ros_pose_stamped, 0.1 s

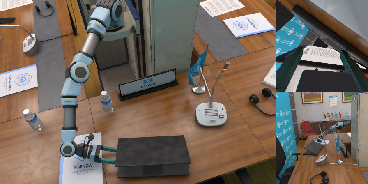R 835 -288 798, 36 89 -27, -85 19 -50, 77. Camera 1303 -262 1893, -59 12 -80, 29 95 -7
pose: {position: {x: 0.8348, y: -0.2881, z: 0.7984}, orientation: {x: -0.607, y: 0.516, z: 0.191, w: 0.573}}
gripper: {position: 0.0771}

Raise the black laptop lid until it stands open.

pose: {position: {x: 0.8303, y: -0.2824, z: 0.7832}, orientation: {x: -0.660, y: 0.451, z: 0.136, w: 0.585}}
gripper: {position: 0.0800}
